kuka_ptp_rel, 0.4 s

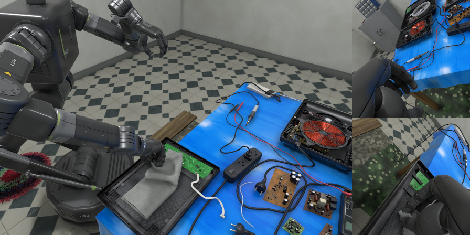R joints -54 104 18 108 122 -14 -61, 392 -370 21, 8 -7 -99, 60 80 -1, 1, tips 15 36 125, 22 53 126, 4 52 126, -13 47 122, -28 49 110. L joints 64 7 -47 124 27 -114 48, 435 -22 280, 16 -7 -99, -93 33 -17, 28, tips 15 -25 124, 21 -68 125, 4 -68 125, -12 -69 122, -28 -71 109. Torso joints 224. Camera 428 -914 667, 8 77 -63, 99 -10 0

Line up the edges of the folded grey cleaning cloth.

R: PTP_REL {A1 5.74, A2 -0.55, A3 -3.80, A4 1.14, A5 -2.01, A6 -1.63, A7 2.48}
R: GRIP(0.0)
L: PTP_REL {A1 0.01, A2 0.03, A3 0.05, A4 0.07, A5 0.04, A6 -0.04, A7 0.01}
